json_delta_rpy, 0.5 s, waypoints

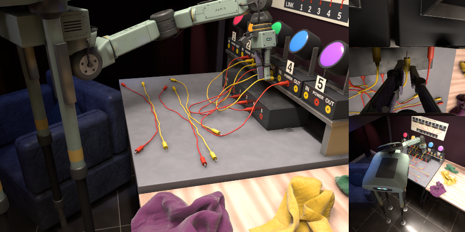R 714 -398 158, -6 -26 -96, -47 -84 26, 12. Base. Camera -224 -979 516, 60 67 -44, 75 -66 0

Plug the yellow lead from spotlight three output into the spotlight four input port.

{"arm": {"position": {"x": 3.4, "y": -2.5, "z": 0.0}, "grip": 0.00}, "base": {"forward": 0.2, "left": -0.1, "turn_left": 0.0}}
